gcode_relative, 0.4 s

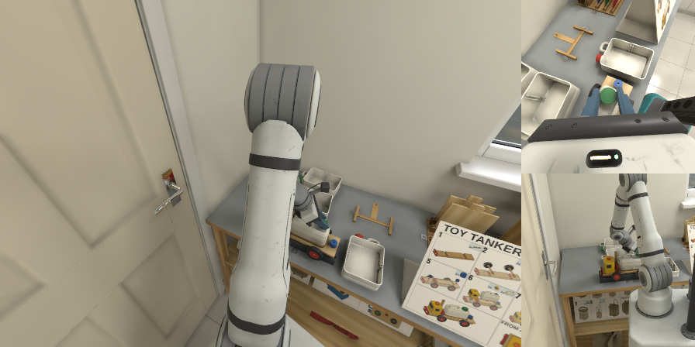R 122 -436 922, -50 -40 -77, -64 77 1, 30. Base. Head -51 39. Camera -23 84 1533, 49 -60 -63, -78 -63 0

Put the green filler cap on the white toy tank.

G91 G1 X0.2 Y0.2 Z-6.4 A0.0 B0.0 C0.0 S20.4
